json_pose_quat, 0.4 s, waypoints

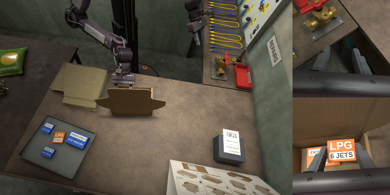R 425 -403 120, 48 -45 -75, -69 -73 0, 55. L 444 151 185, 62 0 -79, 0 -100 0, 44. Base. Camera 798 -597 857, -35 33 -87, 65 76 3
{"right": {"position": [0.425, -0.403, 0.120], "rotation": [0.129, 0.870, -0.346, 0.328], "gripper": 0.055}, "left": {"position": [0.444, 0.151, 0.185], "rotation": [0.000, 0.946, 0.001, 0.326], "gripper": 0.044}, "base": [0.000, 0.000, 0.000]}

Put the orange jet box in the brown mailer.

{"right": {"position": [0.467, -0.364, 0.119], "rotation": [0.125, 0.875, -0.332, 0.329], "gripper": 0.053}, "left": {"position": [0.444, 0.152, 0.185]}}
